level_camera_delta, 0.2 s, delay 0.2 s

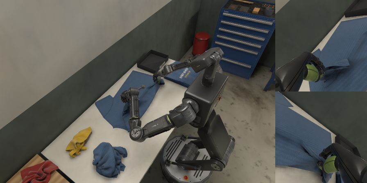R 110 1224 1262, 0 100 0, -75 0 66, 1, tips 16 41 123, 21 57 125, 4 57 124, -12 52 122, -28 55 109. L -135 1144 984, 0 100 1, 62 1 -79, 0, tips 15 -42 123, 21 -56 125, 4 -54 125, -12 -51 122, -28 -53 110. Base. Camera 1294, -4 73 69, 100 6 0

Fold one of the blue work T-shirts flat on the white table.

R504489495500497500499t501506498i499495498m500499500r500500500l500500500 L518473480499492499500t501494498i500505498m500501499r500499500l500499500 B500500500
